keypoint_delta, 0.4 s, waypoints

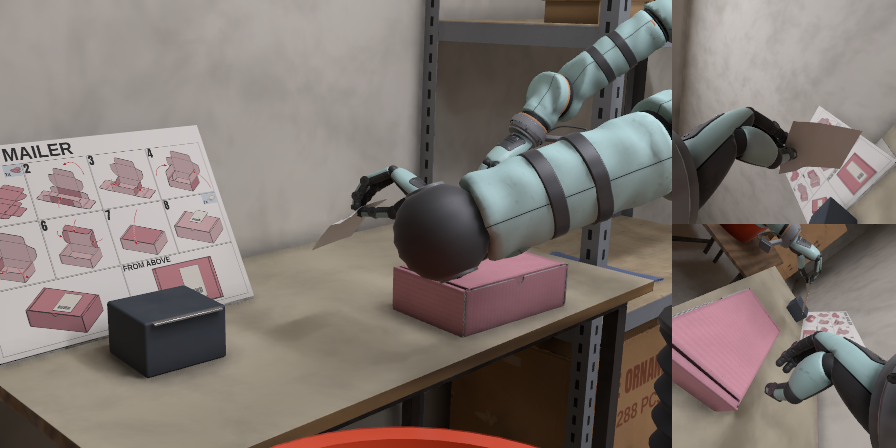R 263 321 1425, -16 98 9, -81 -8 -57, 26, tips 13 20 105, 18 59 106, 3 59 105. L 40 277 1177, -80 49 35, 34 85 -41, 0, tips 13 -36 104, 18 -46 105, 3 -44 105. Base. Camera 471, 0 25 97, 100 -1 0

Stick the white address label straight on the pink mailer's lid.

R500500500504500503497499498t500500500i500500500m500500500 L625501581503503500500495504t500496498i499503498m500502499 B500500500
